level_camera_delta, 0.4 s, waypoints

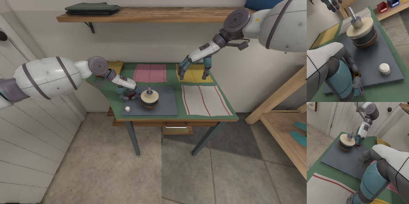R 208 341 490, 0 100 -1, -100 0 9, 96, tips 21 -1 153, 34 116 155, 9 116 155. L -138 485 459, 1 100 -5, -97 -1 -26, 4, tips 24 -39 133, 27 -74 135, 9 -54 86. Base. Head 0 48. Camera 1237, 0 74 67, 100 0 0

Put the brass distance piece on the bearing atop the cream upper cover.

R500500500500500500501t500500500i500500500m500501500 L500496500500501500496t500497499i500503499m500499498 B500500500 E499500
